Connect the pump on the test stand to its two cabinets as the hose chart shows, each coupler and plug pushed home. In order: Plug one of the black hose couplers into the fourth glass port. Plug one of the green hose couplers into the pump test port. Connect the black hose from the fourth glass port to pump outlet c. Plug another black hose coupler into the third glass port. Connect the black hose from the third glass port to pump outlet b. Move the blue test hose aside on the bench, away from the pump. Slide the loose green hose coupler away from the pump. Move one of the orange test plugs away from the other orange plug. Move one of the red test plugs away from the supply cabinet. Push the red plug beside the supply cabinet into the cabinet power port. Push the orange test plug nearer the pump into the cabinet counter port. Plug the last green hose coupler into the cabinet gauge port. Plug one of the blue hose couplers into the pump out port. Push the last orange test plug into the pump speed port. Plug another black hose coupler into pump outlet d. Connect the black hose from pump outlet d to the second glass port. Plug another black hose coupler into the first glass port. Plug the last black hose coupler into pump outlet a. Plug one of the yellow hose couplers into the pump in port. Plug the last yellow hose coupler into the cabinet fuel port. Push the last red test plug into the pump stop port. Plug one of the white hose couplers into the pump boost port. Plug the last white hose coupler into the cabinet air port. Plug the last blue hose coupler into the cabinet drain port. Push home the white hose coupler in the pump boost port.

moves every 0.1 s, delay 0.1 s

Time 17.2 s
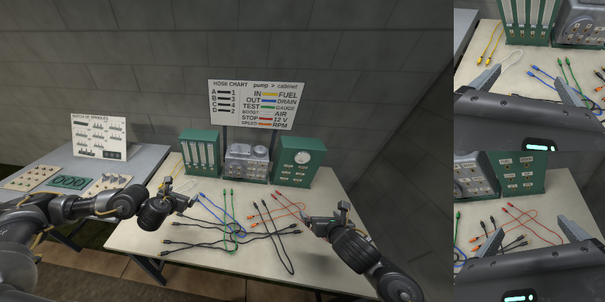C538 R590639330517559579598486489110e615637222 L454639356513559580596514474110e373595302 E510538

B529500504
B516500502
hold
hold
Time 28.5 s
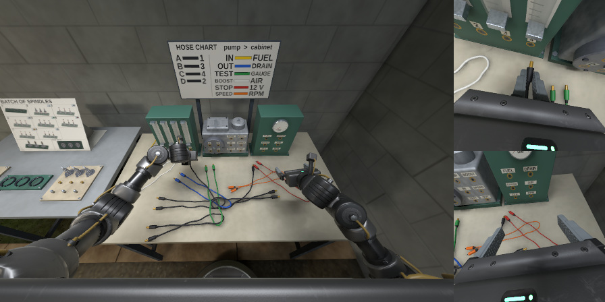C548 R571635347503558581599486506110e614634248 L452664386500582557600500501013e409623295 E500548

hold
hold
L499500503
L498500507
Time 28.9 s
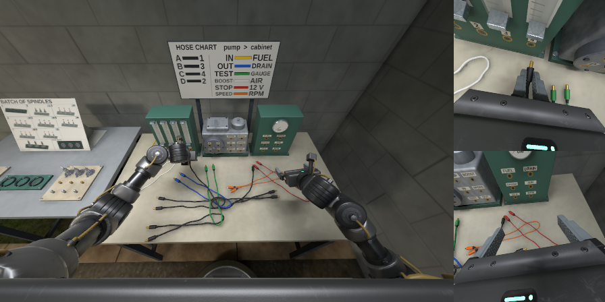C548 R570635347503558581599486506110e614634248 L452664386500582557600500500013e408623295 E500548

L496499511
L495500513
L495500514501500500500
L497500513
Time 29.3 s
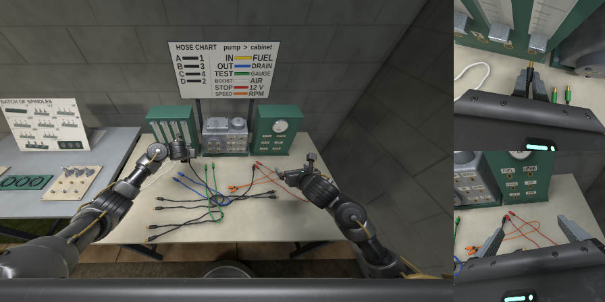C548 R570635347503558581599486506110e614634248 L450664391500582557600500500013e408621298 E500548

L498499511
L499499509
L500499507
L500500505
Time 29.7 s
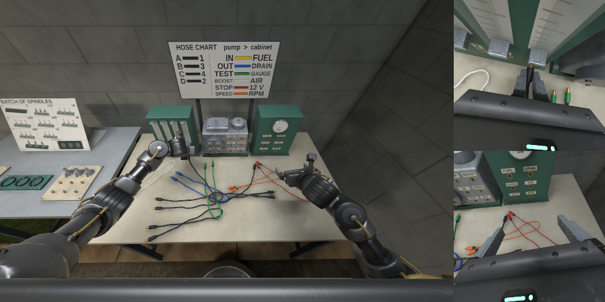C548 R570635347503558581599486506110e614634248 L449664395500581558600500500013e409619300 E500548

L500500503
hold
hold
L500500505501501500500
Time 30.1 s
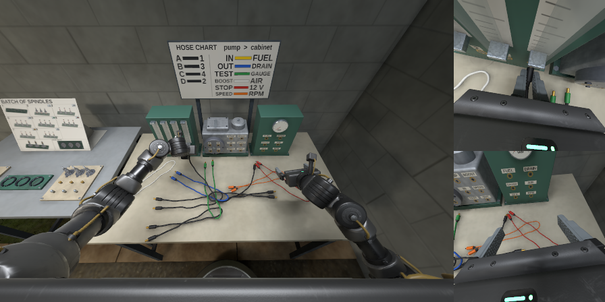C548 R571635347503558581599486506110e614634249 L450664396500582558600500500013e410618302 E500548

L500500508502501500500
L500500513503500500500
L500500516503500500500
L500500515
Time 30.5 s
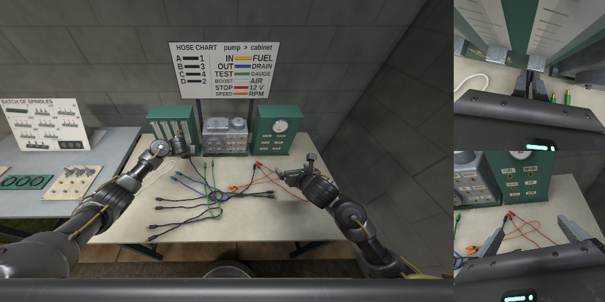C548 R571635347503558581599486506110e614634249 L450664398500581559600501500013e410618303 E500548

L499500513
hold
hold
L500500506501500499500
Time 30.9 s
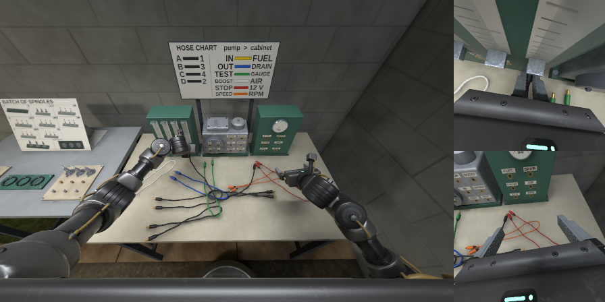C548 R570634347503558581599486506110e614634250 L449664400500581559600501499013e410617304 E500548

L500500503500500499500
L500500500499500500500
L500500498e498498500
Re500499500
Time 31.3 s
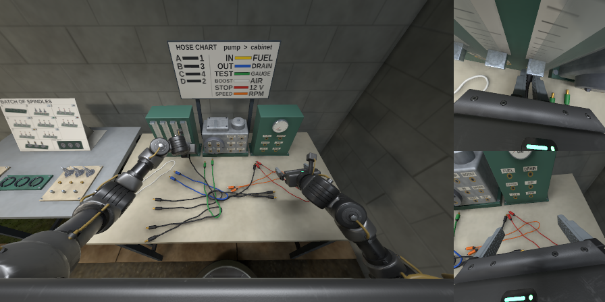C548 R571635347503558581599486506110e614634248 L449664398500582558600500500013e410617303 E500548

R499500499 L500500498
L500500498500500500500
hold
hold
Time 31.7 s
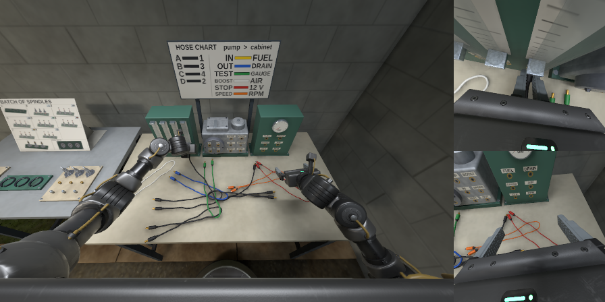C548 R570635347503559581599486506110e614634248 L449664398500581558600500500013e409617302 E500548

L499500499499500500512
L500499499
L500493494
L501485489
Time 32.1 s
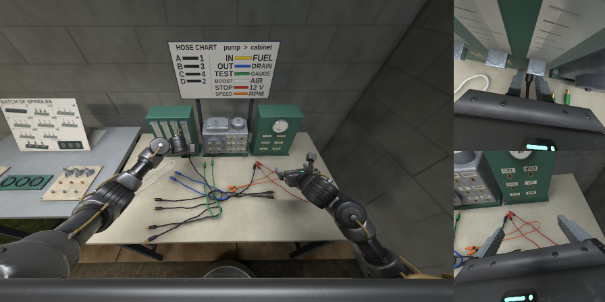C548 R570635347503558581599486506110e614634248 L449664398500582558600500500025e410617303 E500548

L501475481
L501468476
L500470478
R501500499 L500477484500500500500
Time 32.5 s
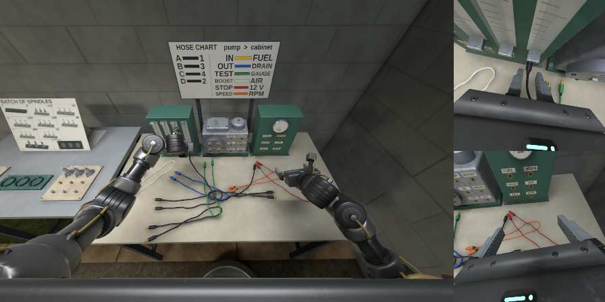C548 R570635347503558581599486506110e614634248 L450653390500582558600500500025e411620300 E500548

L500488491
hold
hold
hold
